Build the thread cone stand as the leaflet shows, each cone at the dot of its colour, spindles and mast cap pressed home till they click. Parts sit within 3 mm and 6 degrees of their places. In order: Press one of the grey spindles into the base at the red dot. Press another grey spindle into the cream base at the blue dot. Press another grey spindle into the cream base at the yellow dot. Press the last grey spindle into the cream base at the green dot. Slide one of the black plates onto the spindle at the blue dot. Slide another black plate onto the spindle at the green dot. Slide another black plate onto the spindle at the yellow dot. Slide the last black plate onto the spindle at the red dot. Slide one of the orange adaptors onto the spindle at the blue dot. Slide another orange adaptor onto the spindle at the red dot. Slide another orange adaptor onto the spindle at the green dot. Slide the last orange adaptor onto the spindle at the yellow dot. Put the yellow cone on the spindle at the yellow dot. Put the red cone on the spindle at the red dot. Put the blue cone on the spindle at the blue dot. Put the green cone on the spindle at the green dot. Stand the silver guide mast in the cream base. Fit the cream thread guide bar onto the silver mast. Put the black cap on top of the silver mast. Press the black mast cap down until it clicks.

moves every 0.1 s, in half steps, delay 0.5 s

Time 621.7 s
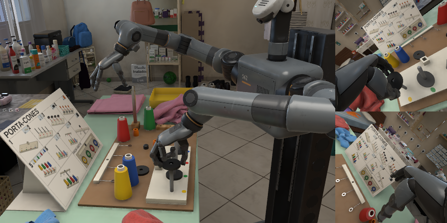C522 R438589543500600500405500469096t517487622i529606623m506607625r482607621e517564616 L497624451499600502600501500051t516489624i526421625m506422625r487458559e589565390

L502544500
L502528500
L500516500
L500508500
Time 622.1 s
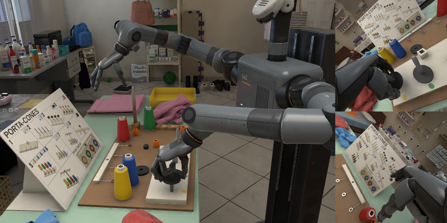C522 R438589543500600500405500469096t517487622i529606623m506607625r482607621e517564616 L497639451499600502600501500051t516489624i526421625m506422625r487458559e586571390

hold
L502504500
hold
hold
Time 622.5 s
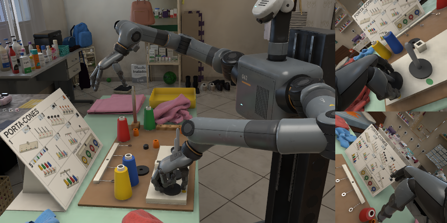C522 R438589543500600500405500469096t517487622i529606623m506607625r482607621e517564616 L497646451499600502600501500051t516489624i526421625m506421625r487458559e585574390

Lt501497500i500502500m500501500
L502502500t501500500i500501500m500501500
Lt500501500i500499500m500499500
Lt500502500i500498500m500498500
Lt500502500i500497500m500497500
L502498500i500496500m500497500r500500501
L500478498t501500500m500497500r500501504
L500450500r500501505
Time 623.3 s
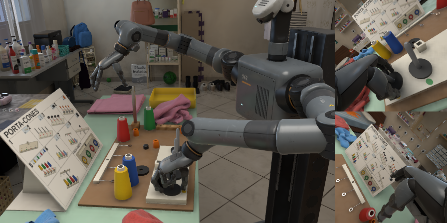C522 R438589543500600500405500469096t517487622i529606623m506607625r482607621e517564616 L497646451499600502600501500052t516489624i526421625m506421625r487458559e585574390

L500420502500498500500r500501505
L495406505500494500500
L483410522500490500500r500500502
L467424542500484500500
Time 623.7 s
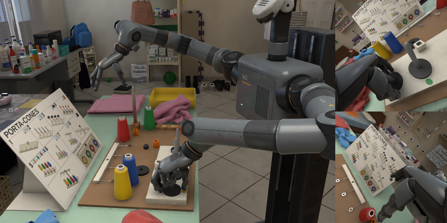C522 R438589543500600500405500469096t517487622i529606623m506607625r482607621e517564616 L497646451499600502600501500057t516491624i527418625m506418625r487458560e585574390

L452448563498480500500
L440468578498476500500
L434484587498474500500e379492565
L436496587498474500500e385494578
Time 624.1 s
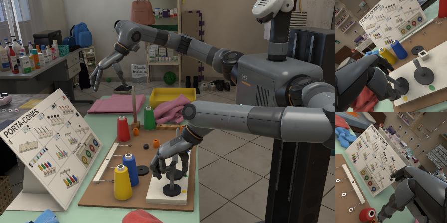C522 R438589543500600500405500469096t517487622i529606623m506607625r482607621e517564616 L497631452499600502600501502058t517491624i527416625m506416625r487460565e586569390

L439512584498476500500
L442530578498476502500
L454552560498480502500
L470574540500484502500
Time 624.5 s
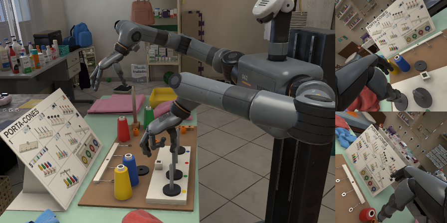C522 R438589543500600500405500469096t517487622i529606623m506607625r482607621e517564616 L485618466499600502598500519058t517491624i527416625m506416625r487460566e561566401

L487590516
L497596504
L502582498500500500500
L502558498
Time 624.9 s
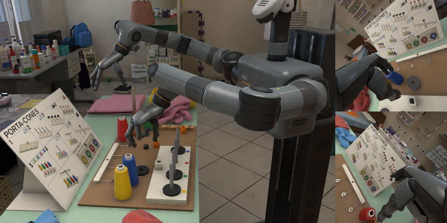C522 R438589543500600500405500469096t517487622i529606623m506607625r482607621e517564616 L472622484500600499593500537058t517491624i527416625m506416625r487460566e542569418

L500532500
L500514500
hold
hold
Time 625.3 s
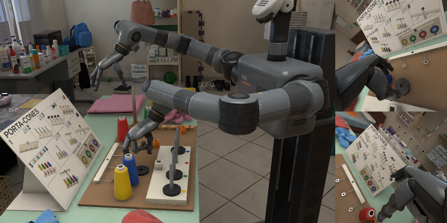C522 R438589543500600500405500469096t517487622i529606623m506607625r482607621e517564616 L470639487500600499591501542058t517491624i527416625m506416625r487460566e539575422

hold
L500508500
L500514500
L500518500
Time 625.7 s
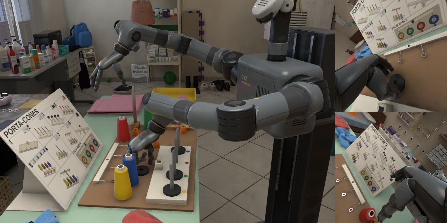C522 R438589543500600500405500469096t517487622i529606623m506607625r482607621e517564616 L470648487500600499591501542058t517491624i527416625m506416625r487460566e538579423

L500516500
L502512500
L502506500
hold
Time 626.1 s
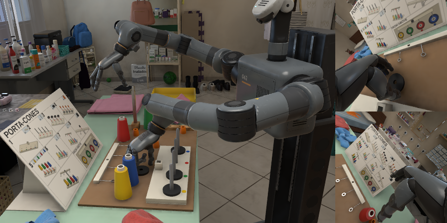C522 R438589543500600500405500469096t517487622i529606623m506607625r482607621e517564616 L470649487500600499591501542058t517491624i527416625m506416625r487460566e538580423

hold
Lt500498500i500502500m500503500
L500502500500500502500t500496500i500504500m500505500
Li500504500
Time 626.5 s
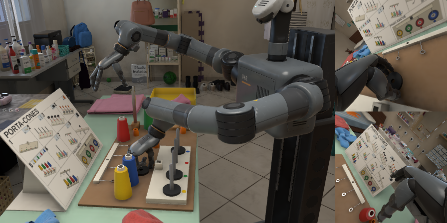C522 R438589543500600500405500469096t517487622i529606623m506607625r482607621e517564616 L470651487500600499591501542058t517491624i527416625m506416625r487460566e538581423

Lt500496500i500505500m500505500
Lt500501500i500505500m500501500
Li500505500
Lt500496500i500501500m500502500
Lt501494499m500503499r500500497
L502498500
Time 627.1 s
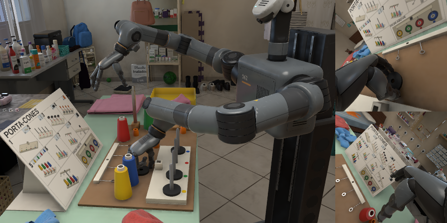C522 R438589543500600500405500469096t517487622i529606623m506607625r482607621e517564616 L470651487499600500591501542054t517490624i527419625m506420625r487460566e538581423

L500478500t501492499i500502499m500503499r500500497
L502450500500502500500t500493500i500504499r500500497
L512424502500514500500r500500497
L524408504500526500500
L540412506500532500500
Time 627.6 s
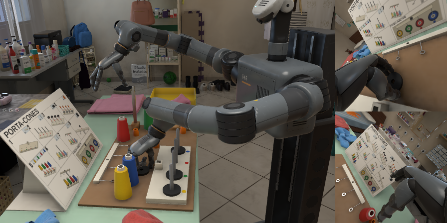C522 R438589543500600500405500469096t517487622i529606623m506607625r482607621e517564616 L470651487499600500591501542052t517491624i526422625m506422625r487460566e538581423

L553422510500534500500t500494500i500503500m500504500r500499499e534468461
L561434511500536500500e536480461
L567442514500536498500e538478461
L573448515500536498500
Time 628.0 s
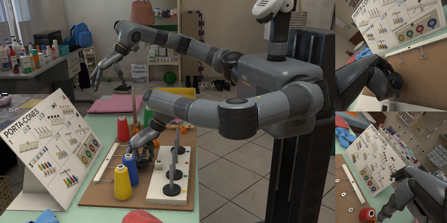C522 R438589543500600500405500469096t517487622i529606623m506607625r482607621e517564616 L471642487499600499593501538051t517489623i526422624m506422624r487460561e540576421

L577454516500534498500
L571470513500528498500
L557490511500520500500
L533512507500512500500
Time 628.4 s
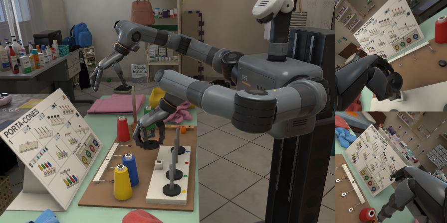C522 R438589543500600500405500469096t517487622i529606623m506607625r482607621e517564616 L483623490498600500600502510051t516490623i526422625m506422625r487459560e549567410

L514528504500506498500
L502524500
L500512500
hold
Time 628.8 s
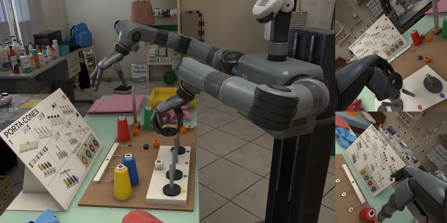C522 R438589543500600500405500469096t517487622i529606623m506607625r482607621e517564616 L499615493499600500599501487051t516490623i526422625m506422625r487459560e556564405

hold
hold
hold
L500502500
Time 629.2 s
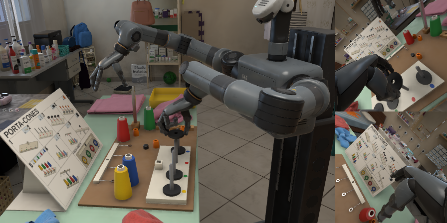C522 R438589543500600500405500469096t517487622i529606623m506607625r482607621e517564616 L502619494499600500598501482051t516490623i526422625m506422625r487459560e556566404

L500506500496500501500
L502512500494500501500
L500516500
L500524500498500500500
L500536500
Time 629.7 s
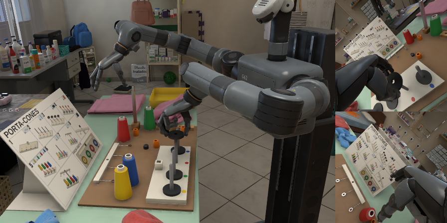C522 R438589543500600500405500469096t517487622i529606623m506607625r482607621e517564616 L502619494499600500598501482051t516490623i526422625m506422625r487459560e556566404

L500550500
L502562500
L502566500
L502566500
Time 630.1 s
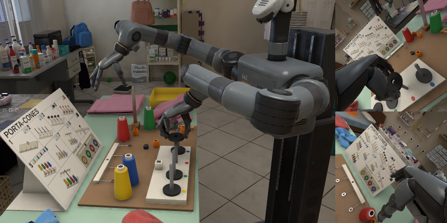C522 R438589543500600500405500469096t517487622i529606623m506607625r482607621e517564616 L502623494499600497598501482051t516490623i526422625m506422625r487459560e555567405

L502558500
L502544502
L502528500
L502516500
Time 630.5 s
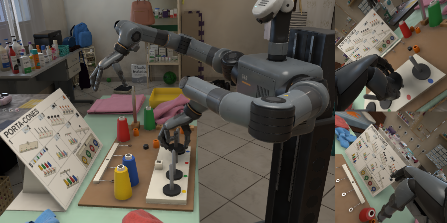C522 R438589543500600500405500469096t517487622i529606623m506607625r482607621e517564616 L502636493499600497598501482051t516490623i526422625m506422625r487459560e553573406

hold
L502502500
hold
hold
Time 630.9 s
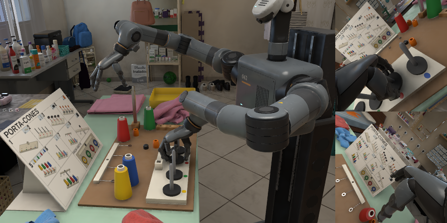C522 R438589543500600500405500469096t517487622i529606623m506607625r482607621e517564616 L502645494499600497598500482051t516489623i526422625m506422625r487459560e552577406

R525498508 Lt501497500i500502500m500502500
R552496518 L502500500t501500500i500501500m500501500
R577494526 Lt500501500i500499500m500499500
R593492530 Lt500502500i500498500m500498500
R600494533 Lt500502500i500497500m500497500
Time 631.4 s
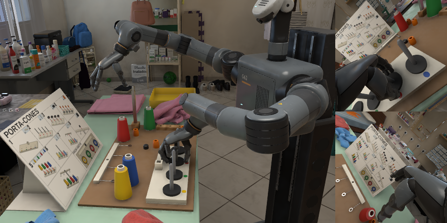C522 R438589543500600500405500469096t517487622i529606623m506607625r482607621e517564616 L502646494499600497598501482051t516489623i526422625m506422625r487459560e552578406

R596496533 L500496500t500502500
R577502526 L500476500t500501500i500497500m500497500r500500501
R554506518 L500450500t500499500r500501504
R527506510 L498426502t501498500m500498499r500501505
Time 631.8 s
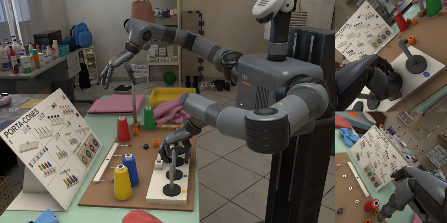C522 R450588547499600500405499469096t517487622i529606623m506607625r482607621e525561622 L502646494499600497598501482053t516491623i527421625m506421625r487459560e552578406

R510504503 L499410506r500501505
L503418523500498500500
R500502500 L506438543500494500500
L509468572500492500500
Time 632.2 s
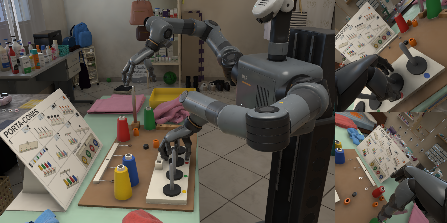C522 R469588553499600500405499469096t517487622i529606623m506607625r482607621e547551629 L503643494499600497598500482058t516492623i527417625m506417625r487459560e552577406

L512494593502492500500
L513512601502492500500
L515522601502492500500
L515526601502492500500
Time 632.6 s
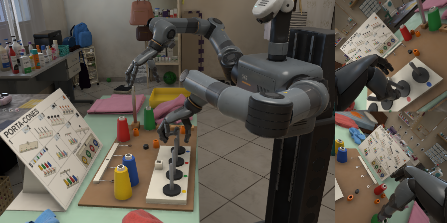C522 R471589554499600500405499468096t517487622i529606623m506607625r482607621e552549629 L503624498499600497599501484058t517491623i527417625m506416624r487460566e550568409

L515528601502490500500
L517528602502490502500
L515526599502492502500
L515528599502492500500e487522609
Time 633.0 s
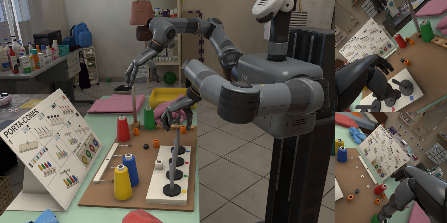C522 R471589554499600500405499468096t517487622i529606623m506607625r482607621e552549629 L505625517499600498599501490058t517491623i527417625m506416624r487460566e539567423

L515530599502492500500e496528605
Re498504502 L514530593502494500500e505508600
L512530579502496502500e513484589
L508532552502498502500e513488563
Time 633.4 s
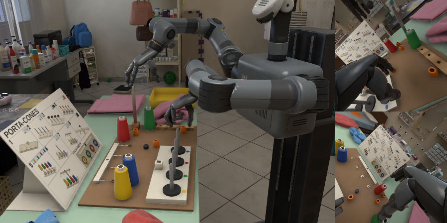C522 R471589554499600500405499468096t517487622i529606623m506607625r482607621e552549629 L509631539499600498600501497058t517491623i527417625m506416624r487460566e529570447

L504530525e506512529
L501520506e500526500
L500510498502500500500e496524497
L500504498e499514496
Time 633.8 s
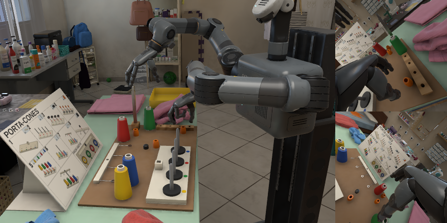C522 R471589554499600500405499468096t517487622i529606623m506607625r482607621e552549629 L511638560499600498600501503058t517491623i527417625m506416624r487460566e528573471

hold
hold
hold
L500508498t500497500i500503500m500503500
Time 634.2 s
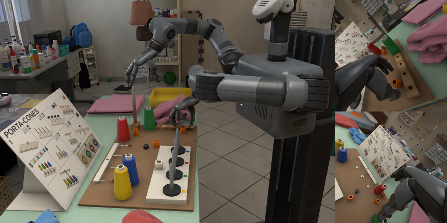C522 R471589554499600500405499468096t517487622i529606623m506607625r482607621e551550629 L512643565498600499600502503058t517491623i527417625m506416624r487460566e530574479

L500516500t500495500i500505500m500505500e501496506
L500522500t500495500m500505500e499504504
L500524500t500495500i500505500m500505500e500518500
L500522500t500496500i500505500m500505500
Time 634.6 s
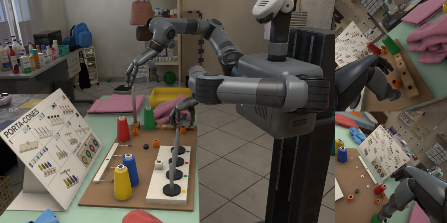C522 R471589554499600500405499468096t517487622i529606623m506607625r482607621e551550629 L512644565498600499600502503058t517491623i527417625m506416624r487460566e530576479

L498516500t500496500i500505500m500505500
L500508500t500496500i500505500m500505500
Lt500496500i499505500m500505500
Lt500496500i499505500m500505500
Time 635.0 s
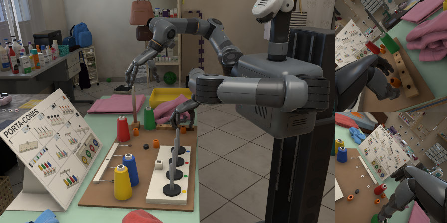C522 R471589554499600500405499468096t517487622i529606623m506607625r482607621e551550629 L512647565498600499600502503048t517486624i526421625m506421624r487460566e530576479

Lt500496500i499506500m500505500
Lt500496500i499506500m500505500
Lt500496500i499506500m500505500
Lt500496500i499506500m500505500
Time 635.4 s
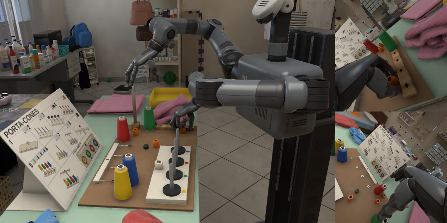C522 R471589554499600500405499468096t517487622i529606623m506607625r482607621e551550629 L512650565498600499600502503037t517481624i526428625m506427624r487460566e530579479

Lt500496500i499506500m500505500
Lt499500500i500501500m500505500
Lt500496499i500503499m500501499
Lt501488497i500506498m500503498r500500498
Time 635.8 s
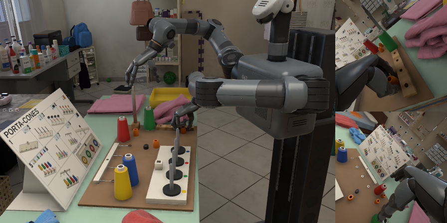C522 R471589554499600500405499468096t517487622i529606623m506607625r482607621e551550629 L512650565498600499600502503026t517477624i525435625m506434624r487460566e530579480

Lt502482495i499509497m500505497r500500497
Lt501486497i499507498m500505498r500500497
Lt501486497i499508498m500506498r500500497
Li499509497r500500497
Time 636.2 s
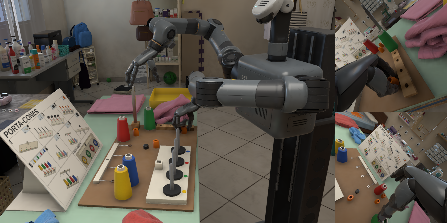C522 R471589554499600500405499468096t517487622i529606623m506607625r482607621e551550629 L512650565498600499600502503021t517476624i525439625m506438625r487460566e530579479

Lm500507498r500500497
Lt501486496m500507497r500500497
Lt502485496
L500498498t502484496r500499498
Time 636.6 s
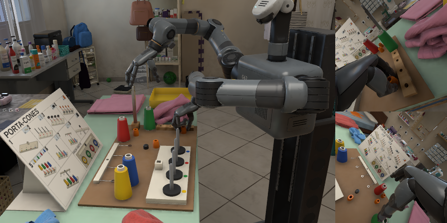C522 R471589554499600500405499468096t517487622i529606623m506607625r482607621e551550629 L512650565498600499600502503018t517473623i525439625m506438624r487460563e530579479

L498480486500504500500e498468488
L496458471500510500500t502483495r500499499e495434469
L493442450500518500500t502482495i499509497m500507497r500499499e495420443
L492432432500526500500i499510497r500499499
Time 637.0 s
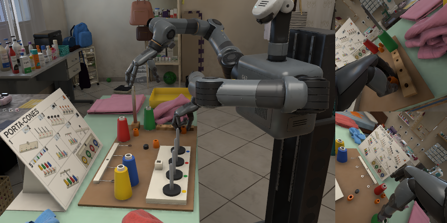C522 R471589554499600500405499468096t517487622i529606623m506607625r482607621e551550629 L512650565498600499600502503018t517474623i525440625m506438624r487460559e530579479

L490428422500532500500t502482495m500508497r500499499
L488430419500534498500r500499499
L488432421500536498500
L489434424500536500500
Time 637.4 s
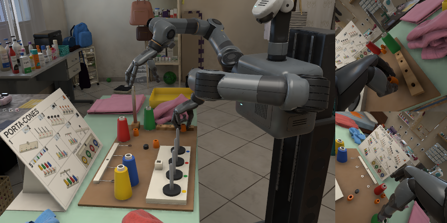C522 R471589554499600500405499468096t517487622i529606623m506607625r482607621e552550629 L511643559498600499600502496018t517473623i525440625m506438624r487459557e529568473

L489434424498536500500
L489434424498536500500
L488440421500532498500
L487454423500528498500
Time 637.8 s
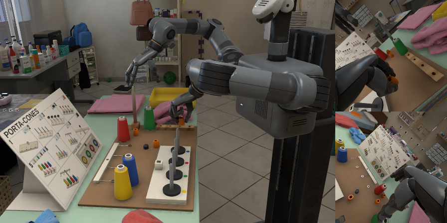C522 R471589554499600500405499468096t517487622i529606623m506607625r482607621e552550629 L509627542498600501596502471018t517473623i525440625m506438624r486457556e531558447

L490484436500522500500
L493512452498516500500
L496532475498510498500
L497540491500506498500
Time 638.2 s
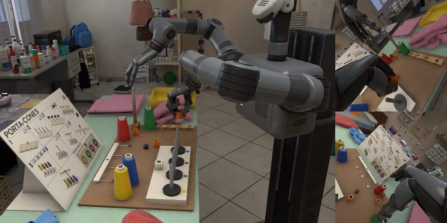C522 R471589554499600500405499468096t517487622i529606623m506607625r482607621e552550629 L507613525498600501585502447018t517473623i525440625m506438624r486457556e542556423

L500530500
L500514500
L500504500
hold
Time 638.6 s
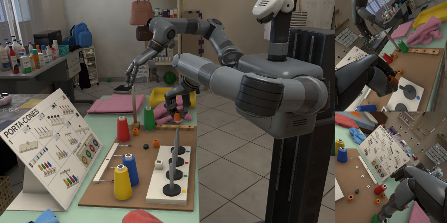C522 R471589554499600500405499468096t517487622i529606623m506607625r482607621e552550629 L505612515498600501578502437018t517473623i525440625m506438624r486457556e548559413

hold
hold
L500504500502500500500
L500508500506500499500
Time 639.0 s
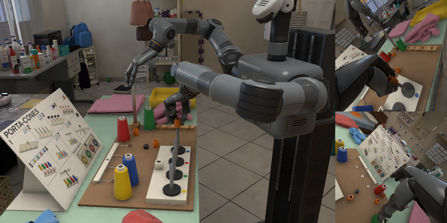C522 R471589554499600500405499468096t517487622i529606623m506607625r482607621e551550629 L505618515499600501576502436018t517473623i525440625m506438624r486457556e548563412

L500514498
L500520498
L502528500
L502538500
L500550500
L500560500
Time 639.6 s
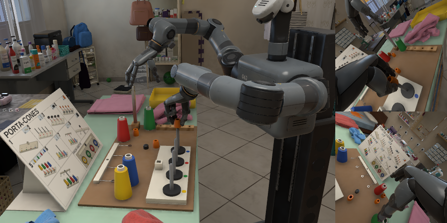C522 R471589554499600500405499468096t517487622i529606623m506607625r482607621e551550629 L505619515499600504577503436018t517473623i525440625m506438624r486457556e549564412

L502564500
L500560500
L500548500
L502534500
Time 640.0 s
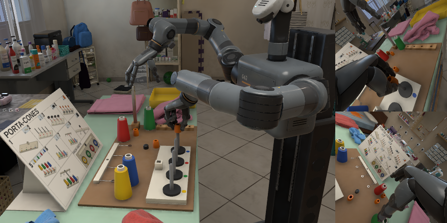C522 R471589554499600500405499468096t517487622i529606623m506607625r482607621e551550629 L505625515499600504577503436018t517473623i525440625m506438624r486457556e548567411

L500520500
L500510500
hold
hold
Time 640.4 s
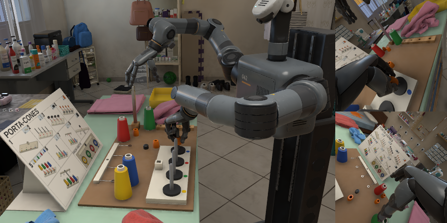C522 R471589554499600500405499468096t517487622i529606623m506607625r482607621e551550629 L505638515499600504576503436018t517473623i525440625m506438624r486457556e547573412

Lt501491498i500505498m500504498
Lt500501500i500501500m500501500
Li500499500m500499500
Lt500501500i500499500m500498500
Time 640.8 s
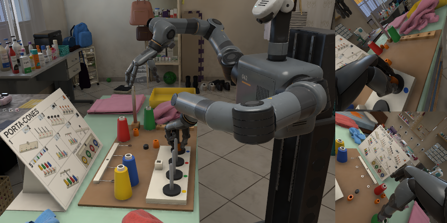C522 R471589554499600500405499468096t517487622i529606623m506607625r482607621e551550629 L505643515499600504577503436018t517473623i525440625m506438624r486457556e546576412

Lt500501500i500498500m500498500
L500496500t500502500i500497500m500497500
L500474500t500507500i501488499m500491500r500501504
L500446500t500506500i501491499m500492500r500501505
L500418500t500502500m500495500r500501505
L495404503t500498500i500499500m500499500r500501505
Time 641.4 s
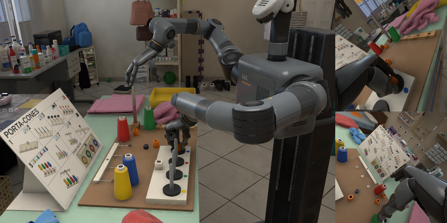C522 R471589554499600500405499468096t517487622i529606623m506607625r482607621e551550629 L505643515499600504577503436021t517475624i525438625m506436624r486457556e546576412

L481412515500498500500r500501505
L465432529498496500500r500501504
L444466546498494500500
L428496560498494500500
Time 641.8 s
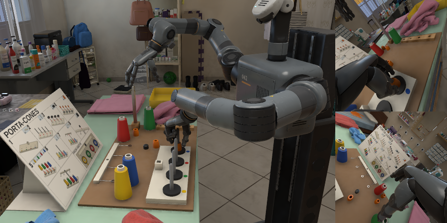C522 R471589554499600500405499468096t517487622i529606623m506607625r482607621e551550629 L505636515499600504577503436036t517481624i526428624m506428625r487458560e547571412

L424528561498494502500
L433554555498494502500
L454580537498494502500
L475594520
